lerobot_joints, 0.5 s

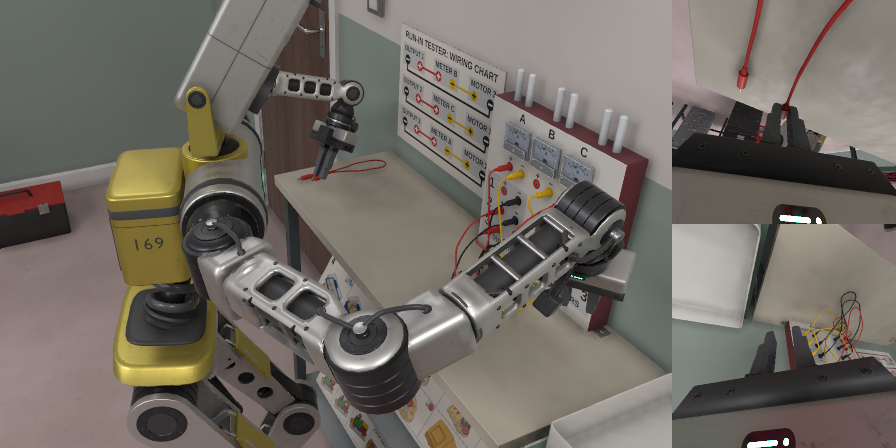R joints 98 61 -79 85 105 -84 -26, 524 -300 233, 28 37 -88, -79 61 0, 23. L joints 106 92 -119 87 106 -102 -147, 255 501 42, -39 -31 -87, 62 -79 0, 10. Torso joints 343. Base. Camera 111 -972 798, 10 85 -52, 99 -13 -1
{"right_j1.pos": 98.5, "right_j2.pos": 60.9, "right_j3.pos": -79.1, "right_j4.pos": 84.8, "right_j5.pos": 105.4, "right_j6.pos": -83.8, "right_j7.pos": -26.5, "right_grip.pos": 21, "left_j1.pos": 106.1, "left_j2.pos": 91.9, "left_j3.pos": -119.5, "left_j4.pos": 86.7, "left_j5.pos": 106.4, "left_j6.pos": -101.9, "left_j7.pos": -147.1, "left_grip.pos": 9, "t1.pos": 343.3, "forward.pos": 0.0, "left.pos": 0.0, "turn_left.pos": 0.0}

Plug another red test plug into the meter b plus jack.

{"right_j1.pos": 98.5, "right_j2.pos": 60.9, "right_j3.pos": -79.1, "right_j4.pos": 84.8, "right_j5.pos": 105.4, "right_j6.pos": -83.8, "right_j7.pos": -26.5, "right_grip.pos": 21, "left_j1.pos": 109.1, "left_j2.pos": 93.1, "left_j3.pos": -111.0, "left_j4.pos": 99.6, "left_j5.pos": 118.0, "left_j6.pos": -94.6, "left_j7.pos": -101.2, "left_grip.pos": 0, "t1.pos": 343.3, "forward.pos": 0.2, "left.pos": 0.0, "turn_left.pos": 0.0}
